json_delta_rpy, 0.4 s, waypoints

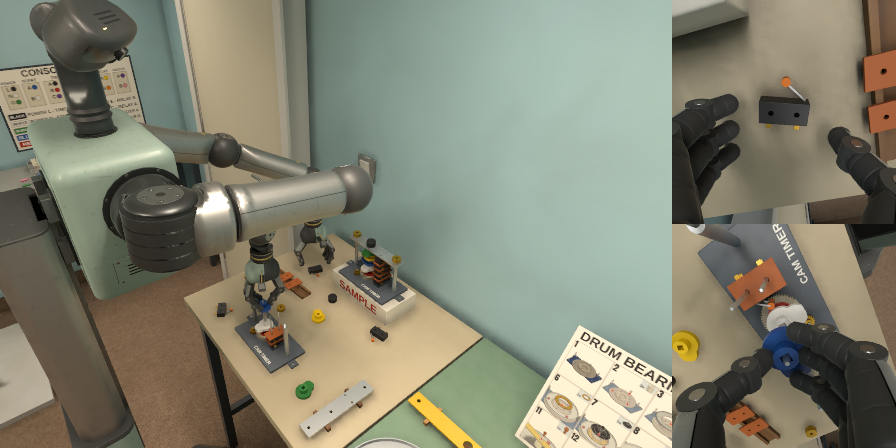R 338 6 138, -4 2 -100, -90 44 5, 18, tips 0 -17 145, 23 11 145, 0 18 147, -23 11 145. L 628 170 52, 1 0 -100, -95 31 -1, 73, tips 0 46 145, 23 -44 146, 0 -45 147, -23 -45 146. Base. Camera -56 -811 939, 53 66 -53, 78 -62 0

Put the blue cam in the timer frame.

{"right": {"position": {"x": 0.0, "y": 0.0, "z": -30.0}, "rotation": {"roll": 0.2, "pitch": 0.0, "yaw": 0.0}, "grip": 0.03, "thumb": {"thumb_x": 0.0, "thumb_y": 7.4, "thumb_z": -2.9}, "index": {"index_x": 0.0, "index_y": 0.8, "index_z": 0.0}, "middle": {"middle_x": 0.0, "middle_y": -8.8, "middle_z": -2.2}, "ring": {"ring_x": 0.0, "ring_y": 0.3, "ring_z": 0.1}}, "left": {"position": {"x": 0.6, "y": -0.6, "z": -0.9}, "rotation": {"roll": 0.1, "pitch": 0.0, "yaw": 0.0}, "grip": 0.59, "index": {"index_x": 0.0, "index_y": -0.3, "index_z": 0.0}, "middle": {"middle_x": 0.0, "middle_y": -0.7, "middle_z": 0.0}, "ring": {"ring_x": 0.0, "ring_y": -0.3, "ring_z": 0.0}}, "base": {"forward": -0.5, "left": -0.1, "turn_left": 0.0}}
